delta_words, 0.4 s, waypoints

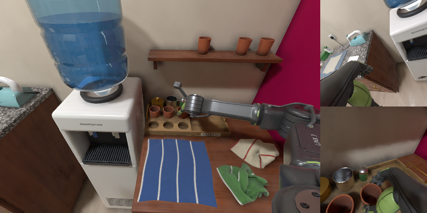R 118 485 584, -37 85 38, 72 0 69, 46, tips 15 15 125, 24 76 125, 6 76 125, -10 42 56, -22 42 51. L -440 299 139, 0 100 0, 47 0 -88, 96, tips 15 12 123, 21 -106 124, 4 -106 125, -13 -107 122, -28 -104 102. Base. Head -28 38. Camera 554, 0 62 79, 100 0 0

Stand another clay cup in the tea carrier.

R down 1 tipaway 0 open 5t500497500i500503500m500503500r500499500l501500501 L right 0 B500500500 E500500
